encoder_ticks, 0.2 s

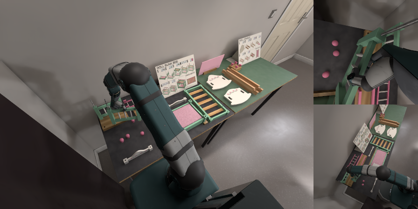R joints -12 46 85 49 -44, 583 99 204, -32 -50 -80, 45 67 -59, 0, tips 40 27 106, 19 34 104, 6 36 101. Torso joints 727. Base. Camera 9 139 895, 57 -29 -77, -45 -89 0
1911,2568,3013,2602,1543,0,40,27,106,19,34,104,6,36,101,727,0,0,2048

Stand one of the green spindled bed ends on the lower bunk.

1974,2475,3155,2557,1651,0,32,29,107,19,34,103,6,36,100,727,0,0,2048
